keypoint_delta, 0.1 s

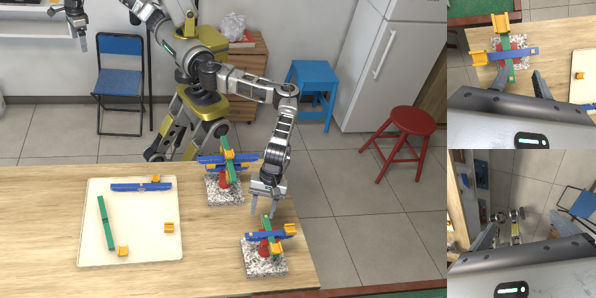R -506 861 1480, 0 100 0, -53 0 84, 110. L 220 992 770, -4 96 -27, -98 1 19, 47. Base. Camera 1204, 7 69 72, 100 -10 0

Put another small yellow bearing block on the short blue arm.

R500500500 L468508502494502521488503501 B500500500
